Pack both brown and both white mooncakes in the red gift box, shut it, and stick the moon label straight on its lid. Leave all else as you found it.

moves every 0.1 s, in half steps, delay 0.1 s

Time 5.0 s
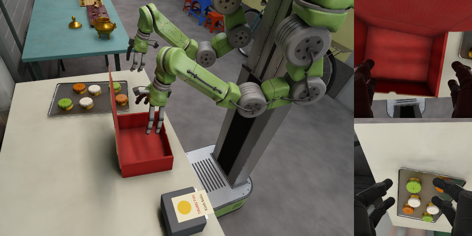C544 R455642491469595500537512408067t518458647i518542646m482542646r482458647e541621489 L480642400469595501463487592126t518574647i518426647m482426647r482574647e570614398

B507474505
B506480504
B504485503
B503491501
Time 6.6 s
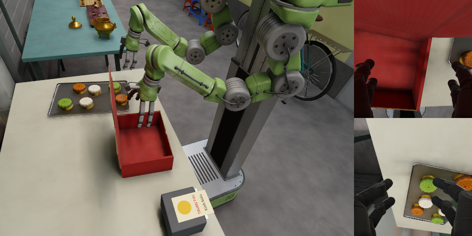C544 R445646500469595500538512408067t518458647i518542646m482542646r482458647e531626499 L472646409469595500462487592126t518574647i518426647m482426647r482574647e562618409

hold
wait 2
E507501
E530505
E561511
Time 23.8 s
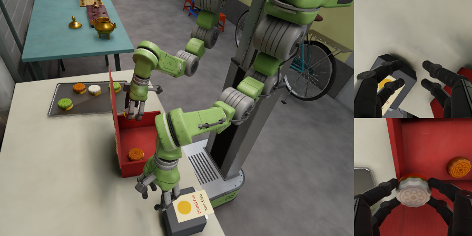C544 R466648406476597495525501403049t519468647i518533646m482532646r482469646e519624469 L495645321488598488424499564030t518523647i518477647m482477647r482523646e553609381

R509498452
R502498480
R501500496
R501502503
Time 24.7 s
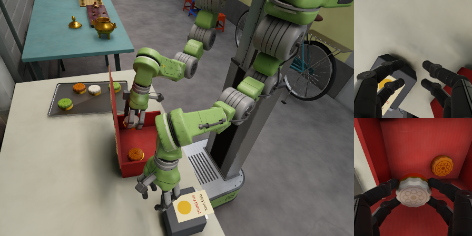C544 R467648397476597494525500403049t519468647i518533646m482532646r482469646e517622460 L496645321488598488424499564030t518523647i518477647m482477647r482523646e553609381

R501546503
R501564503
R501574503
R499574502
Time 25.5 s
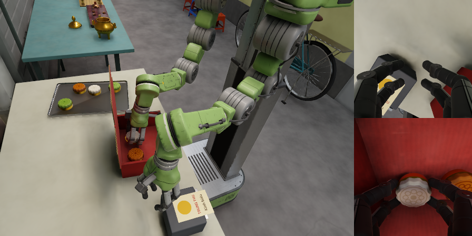C544 R467672397476597494525500403049t519468647i518533646m482532646r482469646e519631465 L495645321488598488424499564030t518523647i518477647m482477647r482523646e553609381

R501512503
R501504503
hold
hold
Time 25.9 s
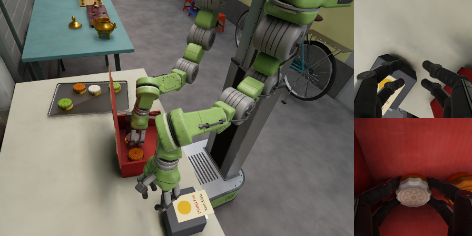C544 R467674397476597494525500403049t519468647i518533646m482532646r482469646e520632466 L495645321488598488424499564030t518523647i518477647m482477647r482523646e553609381

R501502503t500505499i500493499m500494499r500506499
Rt500502500i500498500m500498500r500502500
Rt500499500i500501500m500501500r500499500
R502502501t500498500i500501500m500501500r500499500
Rt500498500i500502500m500502500r500498500
R501500503t500498500i500502500m500502500r500497500
R501488503t500495500i500506500m500506500r500493500
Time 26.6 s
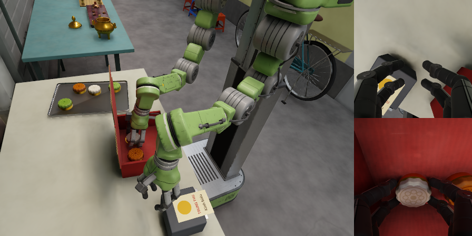C544 R467674397476597494525500403053t519466647i518535646m482533647r482468647e520632466 L496645321488598488424499564030t518523647i518477647m482477647r482523646e553609381

R500470500t500492500i500507500m500508500r500491500
R500440500t500494500i500505500
R502416501i500503500
R501404503
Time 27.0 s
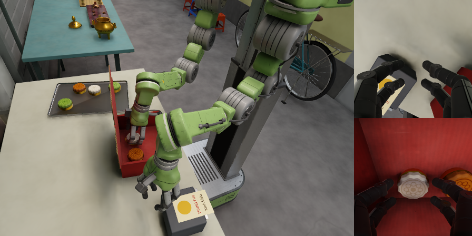C544 R467669397476597494525500403064t519460647i518540646m482539647r482461647e519630464 L495645321488598488424499564030t518523647i518477647m482477647r482523646e553609381

R498408512
R489440547
R482474582
R478496602
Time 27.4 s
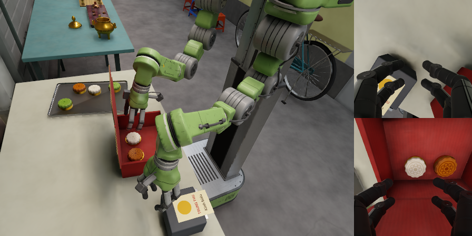C544 R466649401476597493525500403067t519458647i518542646m482542647r482458647e517624463 L496645321488599488424499564030t518523647i518477647m482477647r482523646e553609381

R476504606
R476508606
R475508603
R467510601
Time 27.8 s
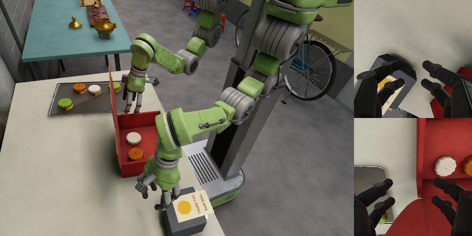C544 R461648423476597493525499403067t519458647i518542646m482542647r482458647e520627477 L495645321488598488424499564030t518523647i518477647m482477647r482523646e553609381

R458512598
R446514590
R434516580
R425518568
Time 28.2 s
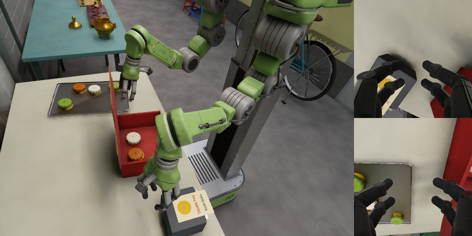C544 R452650443477597493525499403067t519458647i518542646m482542647r482458647e521629486 L496645321488598488424499564030t518523647i518477647m482477647r482523646e553609381

R420518560
R415518556
R413520556
R413520554
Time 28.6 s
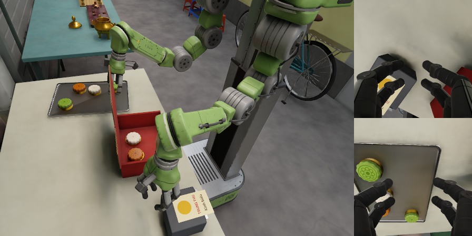C544 R435654457477597494525500403067t519458647i518542646m482542647r482458647e512629488 L495645321488598488424499564030t518523647i518477647m482477647r482523646e553609381

R414518552
R418518551
R424518547e452474512 Le500500500
R442514536
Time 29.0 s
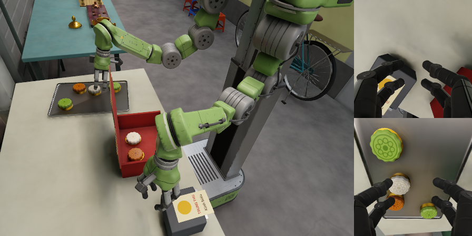C544 R416658469477597494525500403067t519458647i518542646m482542647r482458647e499627489 L495645321488598488424499564030t518523647i518477647m482477647r482523646e553609381

R464508522
R484504510
hold
hold
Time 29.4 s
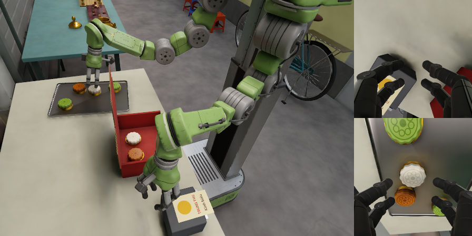C544 R407660474477597494525500403067t519458647i518542646m482542647r482458647e493623491 L495645321488598488424499564030t518523647i518477647m482477647r482523646e553609381

hold
R502514501t500503500i500497500m500497500r500503500e498514499
R500528500t500505500i500495500m500495500r500505500
R502546501
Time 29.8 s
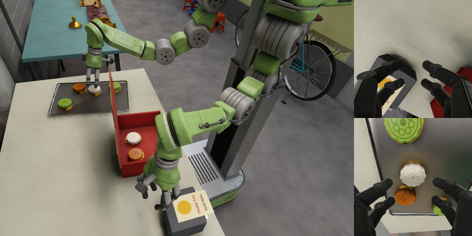C544 R407661474476597494525500403067t519459647i518542646m482541647r482458647e493624491 L495645321488598487424499564030t518523647i518477647m482477647r482523646e553609381

R503556499t500505500i500495500m500495500r500505500
R504554501t500505500i500495500m500495500r500505500
R502536501t500505500i500495500m500495500r500505500
R502518501t500501500i500495500m500495500r500505500
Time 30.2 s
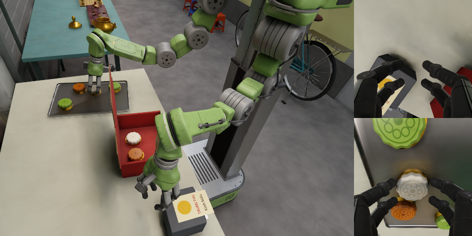C544 R407671474477597494525500403055t519465647i518536646m482536647r482464647e495628491 L495645321488598488424499564030t518523647i518477647m482477647r482523646e553610381

Ri500500501m500495500r500505500
Ri500501500m500499500r500505500
Rt500504499i500496499m500497499r500503499
Rt500508498i500490498m500491498r500508498
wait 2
R500498500r500508499
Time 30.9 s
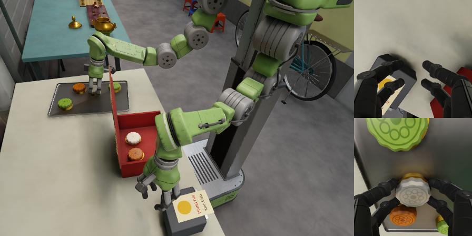C544 R407673474476597494525500403050t519468646i518533646m482532646r482469646e496629491 L495645321488598488424499564030t518523647i518477647m482477647r482523646e553610381

R500486500
R502468501
R507442498
R518422491499500502500
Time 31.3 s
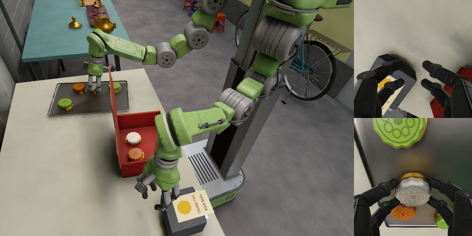C544 R407669474476597494525500403050t519468646i518534646m482532646r482469646e495628491 L495645321488598488424499564030t518523647i518477647m482477647r482523646e553610381

R544428474498500506500
R568448459497500510500
R584464449499500510500
R589472447499500510500
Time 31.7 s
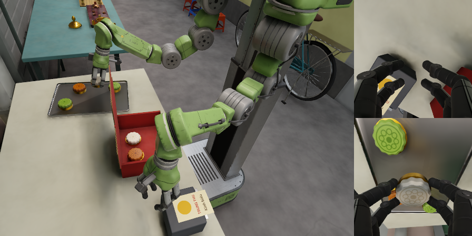C544 R417655467471595493525500403050t519468646i518534646m482532646r482469646e501628490 L495645321488599488424499564030t518523647i518477647m482477647r482523646e553610381

R589478447496500511500
R587480444497500510500
R585480439498500508500
R580484433498500506500
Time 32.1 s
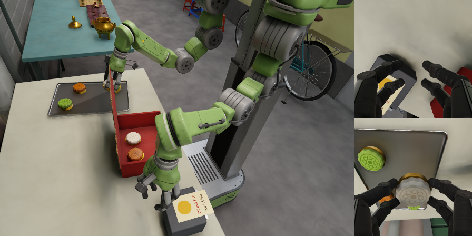C544 R436650455463593491525501403050t519468646i518534646m482532646r482469646e516633489 L495645321488598488424499564030t518523647i518477647m482477647r482523646e553610381

R576488428
R571494422498500499500
R564498418499500496500
R561500417500500494500
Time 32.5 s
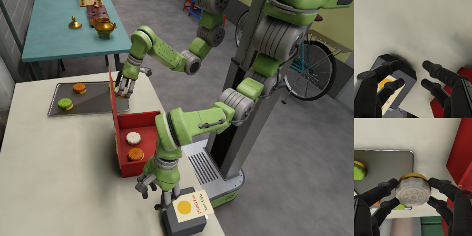C544 R451647439462592491524501403050t519468646i518534646m482532646r482469646e524634487 L495645321488598488424499564030t518523647i518477647m482477647r482523646e553610381

R557500413500498494500
R557502413500498494500
R557500413501500492500
R557500413501500492500
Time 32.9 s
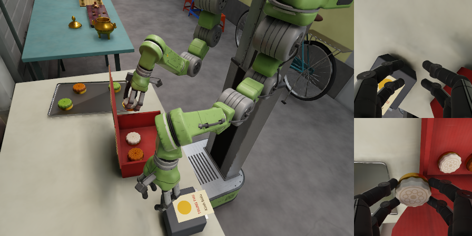C544 R462647422465593492525501403050t519468646i518534646m482532646r482469646e524631479 L495645321488598488424499564030t518523647i518477647m482477647r482523646e553610381

R555502413501500492500
R555502415500500494500
R555500415500498494500
R557502415501498492500
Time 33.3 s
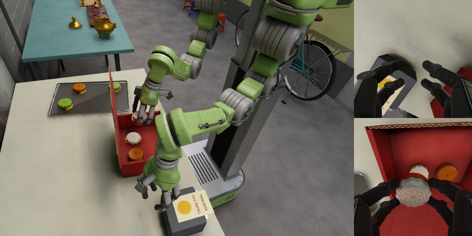C544 R476648401470595494524501403050t519468646i518534646m482532646r482469646e523627467 L495645321488598488424499564030t518523647i518477647m482477647r482523646e553610381

R556502417501500492500
R550500424500500494500
R537500445
R524500466499498497500
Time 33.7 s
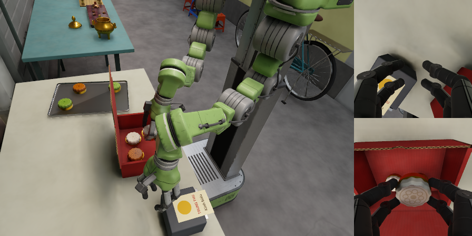C544 R487648383475597495524501403050t519468646i518534646m482532646r482469646e524622454 L496645321488598488424499564030t518523647i518477647m482477647r482523646e553610381

R511500485
hold
R501500504498500499500
hold
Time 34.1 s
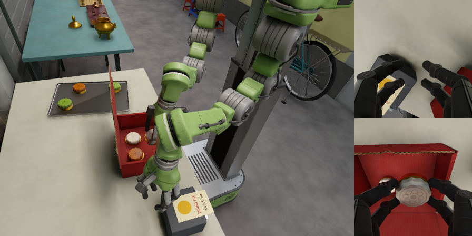C544 R489648380476597495525501403050t519468646i518534646m482532646r482469646e525620450 L496645321488598488424499564030t518523647i518477647m482477647r482523646e553610381

R499502502498500499500
R499512502
R499524502
R501546504
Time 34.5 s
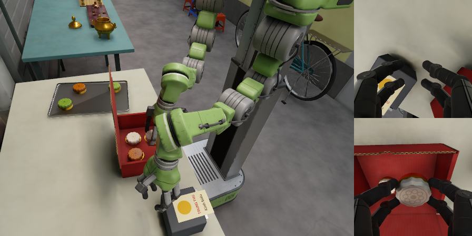C544 R489650380477597494525500403050t519468646i518534646m482532646r482469646e525621451 L496645321488598488424499564030t518523647i518477647m482477647r482523646e553610381

R501564504
R501576504
R501574504
R501560504
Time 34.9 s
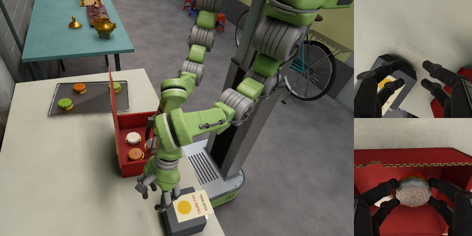C544 R489664380477597494525500403050t519468646i518534646m482532646r482469647e525627453 L496645321488598488424499564030t518523647i518477647m482477647r482523646e553610381

R501542503
R501530503
R501520503
R501512503
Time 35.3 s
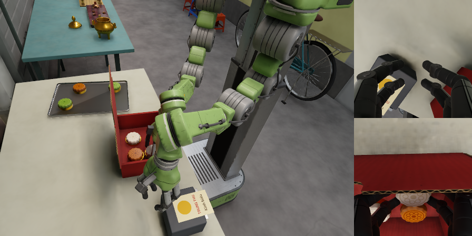C544 R489673381477597494525500403050t519468646i518534646m482532646r482469647e526630456 L496645321488598488424499564030t518523647i518477647m482477647r482523646e553610381

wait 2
R501502503t500504500i500494499m500493499r500506499
R501504503t500501500i500498500m500498500r500502500
Rt500499500i500501500m500501500r500499500
Rt500499500i500501500m500501500r500499500
Rt500498500i500502500m500502500r500498500
R501500503t500498500i500502500m500502500r500498500
